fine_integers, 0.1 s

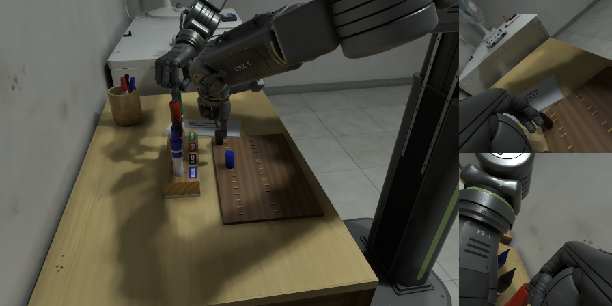R 564 10 913, 17 37 -91, 57 72 40, 0, tips 18 37 67, 14 45 106, 5 36 63, -8 34 56, -19 32 50. L 469 17 834, -7 -1 -100, -1 100 -1, 30, tips 13 -17 105, 20 -60 105, 5 -61 105, -8 -34 55, -18 -32 50. Base. Camera 555 682 1195, -13 -83 -54, -99 16 -1
56434,980,91252,9622,28760,6452,0,1798,3717,6732,1357,4527,10597,477,3613,6267,-833,3404,5573,-1872,3243,5018,46906,1709,83416,136,-30721,222,3043,1277,-1745,10458,1968,-6025,10506,505,-6070,10538,-822,-3396,5550,-1826,-3238,5038,0,0,0

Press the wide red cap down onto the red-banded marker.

56511,943,90221,9737,28887,6125,0,1795,3727,6736,1550,3422,10259,476,3613,6259,-819,3380,5602,-1849,3241,5049,47100,898,83508,-535,-30787,158,3058,1293,-1753,10460,1971,-6019,10508,503,-6064,10541,-822,-3397,5563,-1812,-3239,5044,7,1,0
